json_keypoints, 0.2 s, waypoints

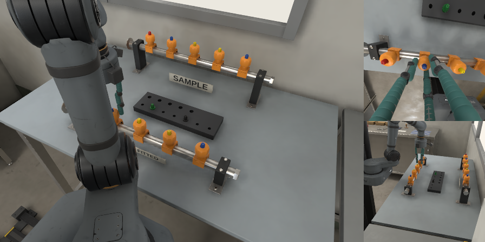R 379 254 108, -1 0 -100, 76 -66 -1, 36. Base. Camera 2 -161 600, 64 30 -71, 43 -90 1
{"arm": {"points": [380.2, 253.5, 228.3, 358.1, 272.2, 108.5, 400.6, 235.3, 108.2]}, "base": [0.0, 0.0, 0.000]}

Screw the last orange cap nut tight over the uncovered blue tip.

{"arm": {"points": [381.2, 253.8, 228.3, 353.2, 277.5, 108.6, 407.4, 230.5, 108.1]}}
